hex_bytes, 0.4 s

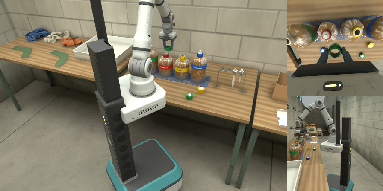R 127 707 1513, 1 100 1, 90 -1 -44, 44. Base. Camera 966, -5 60 80, 100 8 0

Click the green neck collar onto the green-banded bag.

931384669800800800B19800800800
